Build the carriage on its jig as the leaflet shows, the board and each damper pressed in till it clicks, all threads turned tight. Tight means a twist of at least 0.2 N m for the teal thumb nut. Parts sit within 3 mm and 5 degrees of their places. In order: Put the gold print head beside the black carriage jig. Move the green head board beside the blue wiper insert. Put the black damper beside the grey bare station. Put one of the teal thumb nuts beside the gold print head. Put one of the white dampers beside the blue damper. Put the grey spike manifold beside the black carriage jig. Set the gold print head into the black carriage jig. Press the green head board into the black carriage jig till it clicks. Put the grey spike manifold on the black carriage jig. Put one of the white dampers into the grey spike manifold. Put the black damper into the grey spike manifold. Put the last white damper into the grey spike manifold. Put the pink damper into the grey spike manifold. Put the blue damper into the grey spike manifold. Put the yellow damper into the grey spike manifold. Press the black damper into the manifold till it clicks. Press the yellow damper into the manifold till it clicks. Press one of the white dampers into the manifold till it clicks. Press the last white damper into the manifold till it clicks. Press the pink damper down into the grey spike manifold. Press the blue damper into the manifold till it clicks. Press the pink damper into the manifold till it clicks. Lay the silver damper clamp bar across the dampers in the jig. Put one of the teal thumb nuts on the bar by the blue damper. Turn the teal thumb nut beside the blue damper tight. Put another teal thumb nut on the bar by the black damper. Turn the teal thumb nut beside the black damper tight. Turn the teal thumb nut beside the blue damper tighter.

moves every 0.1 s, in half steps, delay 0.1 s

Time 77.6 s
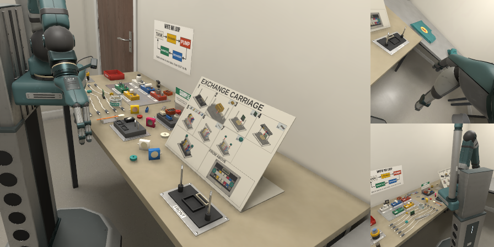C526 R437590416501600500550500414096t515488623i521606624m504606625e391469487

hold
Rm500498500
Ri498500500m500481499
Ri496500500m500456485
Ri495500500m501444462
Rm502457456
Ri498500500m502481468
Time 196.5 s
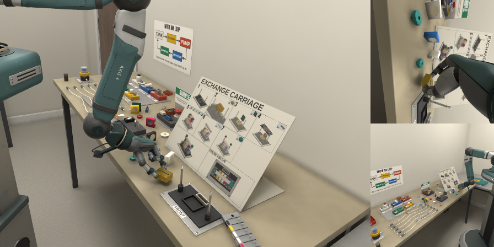C526 R488631433561571465551499586017t516524624i515568625m506545562e468505433

hold
R500502500
R500512500
R500520500
R500520500498500501500
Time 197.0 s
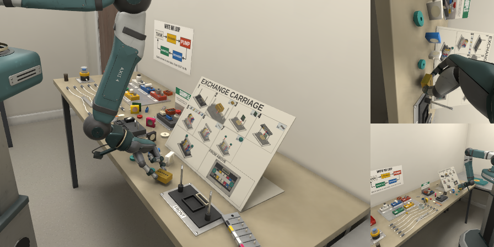C526 R488633434560571465551499586017t516524624i515568625m506545562e468508433

R500514500
R498510501500500500500
R498506501501502502500
R503502501506508510500
R504498500513516520500
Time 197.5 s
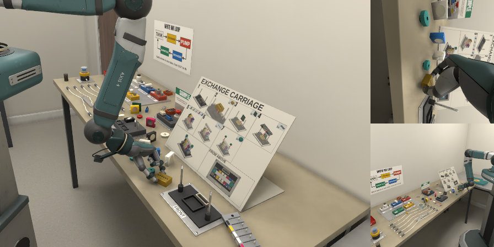C526 R488635434557574465553500585017t514524624i515568625m506545562e468509433

R504496500517520522500
R504498500516518521500
R502500499509512513500
R502500499
hold
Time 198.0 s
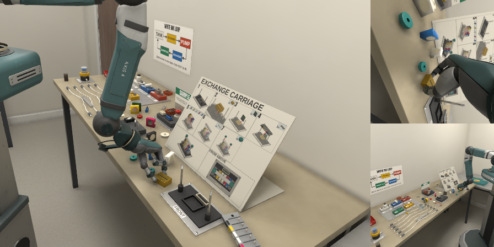C526 R488635434542585467563499578017t514524624i515568625m506545562e468502431

hold
Rt502507499i501494499
Rt499500500i500499500
Rt500498500i500502500
Rt500496500i500504500
Rt500491500i500510500m500499503
Rt501491500m500499507
Rt501495500i500506500m500498507
Rm500499507
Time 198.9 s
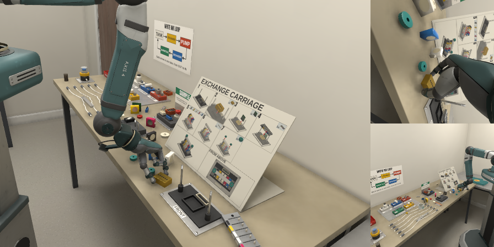C526 R488635434542585467563500578030t514516624i515577626m506544565e468502431

Rm500500505
Rm500501504
hold
hold
R500498500
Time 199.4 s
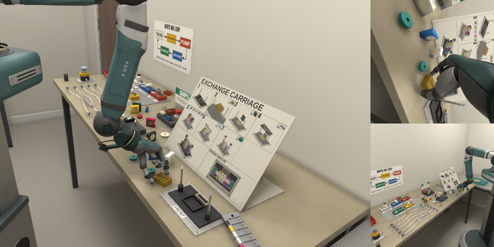C526 R488635434542585467563500578032t515515624i515579626m506544574e468502431

R500496500
R500494500
R500490500
R500478500
R500464500501502502500
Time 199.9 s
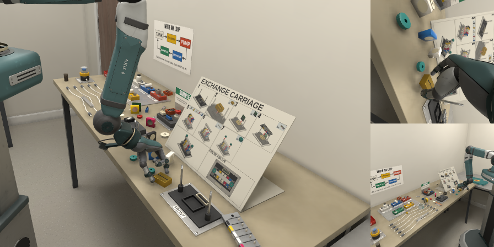C526 R488633434541585467563500578032t515515624i515579626m506544574e467501431

R500468500502504503500
R502490499505506504500
R502504499503506505500
hold
hold
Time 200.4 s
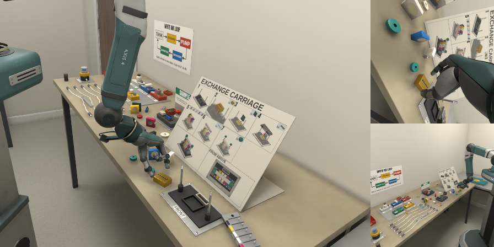C526 R488629434537587467566500575032t515515624i515579626m506544574e466495431

R500500500
hold
R500508500498498497500t500505500i500495500
R500522500496494493500
R498528501496494493500t500505500i500495500
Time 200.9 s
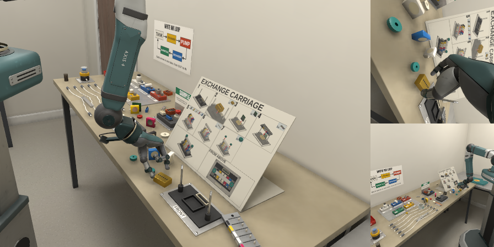C526 R489631433540585467564500577027t515518624i515576626m506544574e467498431

R498524501t500504500i500494500
R500514500t500504500i500494500
Ri500494500
Rt500504500i500494500
Rt500504500i500499500
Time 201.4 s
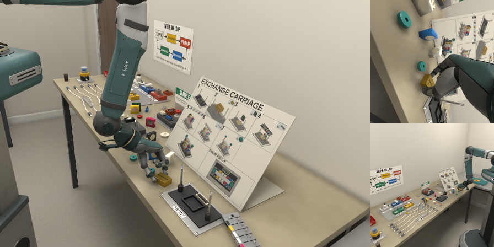C526 R488635433542585467563499577020t515522624i515569626m506544574e468502431

Rt500502500i500496499
Rt500506499i501492498m500500497
hold
R500494500t500509498i501490498m500500497
R500486500t501512497i502488497m500500497
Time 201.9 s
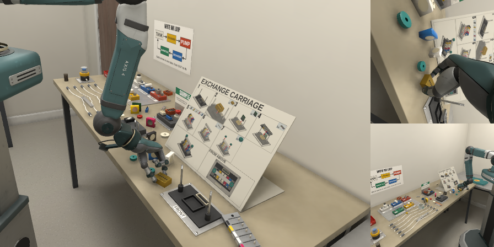C526 R488634433542585467563499577018t515523624i515567626m506544571e467501431

R501468497t501513497m500500497
R501448490500504500500t501514497i502486496m500500497
R504432469502510499500m500500497
R509424440505522497500i501486496m500500497
R520428416507530496500
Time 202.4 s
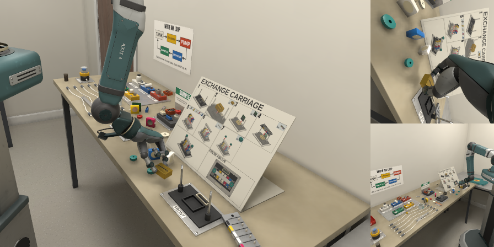C526 R489622429540585465567498574017t515523624i516567625m506544567e466491428

R536438404508532497500m500500497
R558462413504528500500
R583494437500520504500
R591528463498510508500m500501499
R580556487498502508500
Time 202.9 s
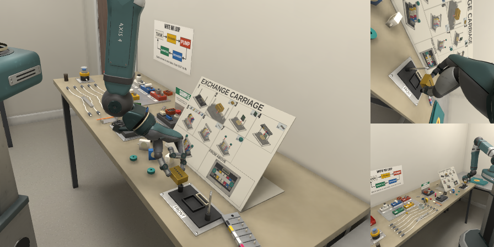C526 R504613409531587461583496556018t515523624i515567625m506544563e463478411

R554568499499500506500
R524562501
R506542501
R501518502500498500500
R499504503
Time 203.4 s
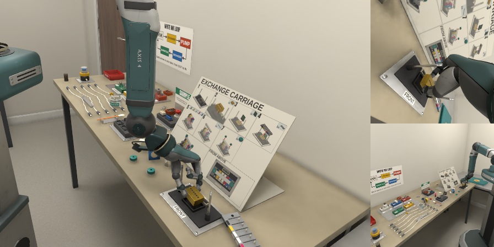C526 R513627408527587460583499555018t515523624i515567625m506545563e468491410

hold
R498500501500500500500
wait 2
R500500500499500498500
R499504498500500496500
R499506498498500494500
